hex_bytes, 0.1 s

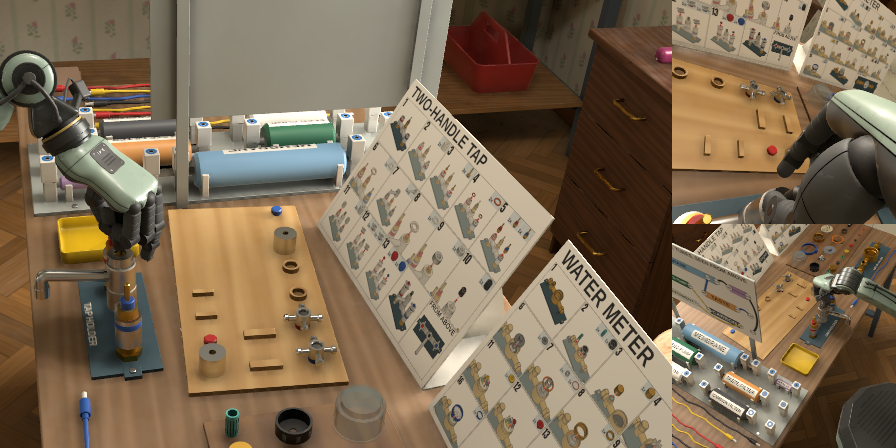R -216 792 1116, 2 100 2, 94 -1 -34, 10, tips 23 39 142, 19 83 152, 8 54 82, -13 48 75. Base. Camera 929, 5 55 83, 100 -9 0

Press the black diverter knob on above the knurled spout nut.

800800800800800800B747FA7F681E80080080080180A810800800800800800800
